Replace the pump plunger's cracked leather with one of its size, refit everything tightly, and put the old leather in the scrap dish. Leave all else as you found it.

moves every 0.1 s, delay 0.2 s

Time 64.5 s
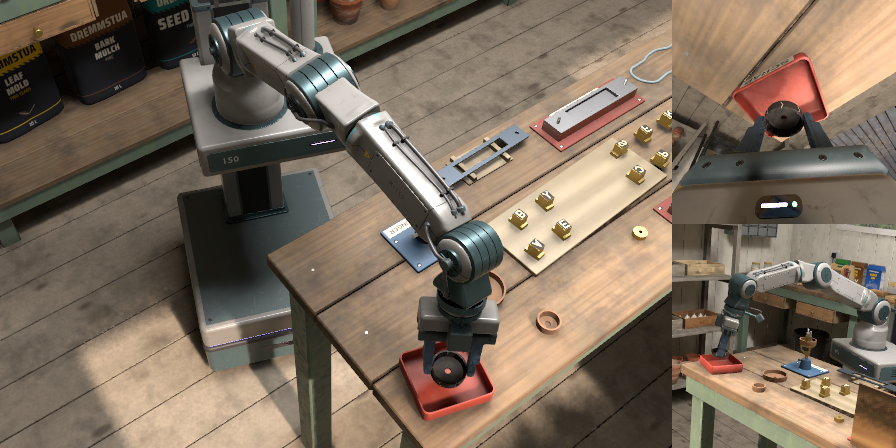C551 R546756381498597476600500494054e497692468

R501519502
R500514502
R500511501
hold
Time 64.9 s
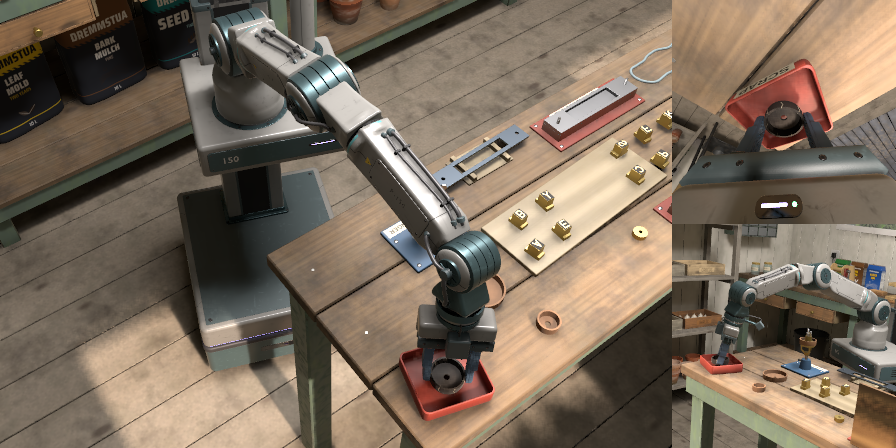C551 R546763382498597476600500494054e497692468

R500502500500500500511
hold
hold
hold
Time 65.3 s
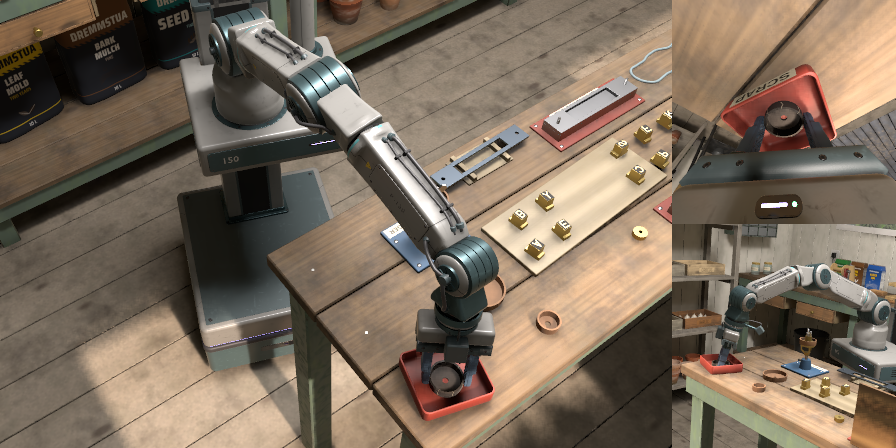C551 R546766382498597476600500494061e497693468

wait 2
R500486500
R500472501500500499533
R498456504e493482504
R495451509500500500528
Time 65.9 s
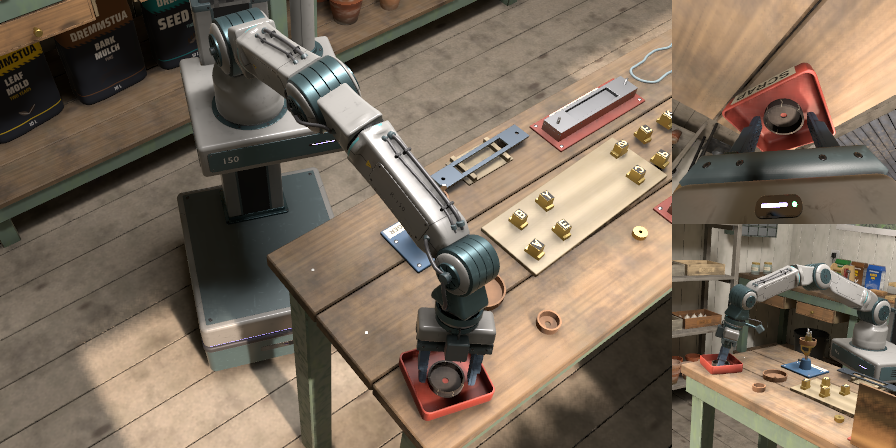C551 R546763382498597476600500494067e497693468

R490450517
R486455525
R486464525
R489474520
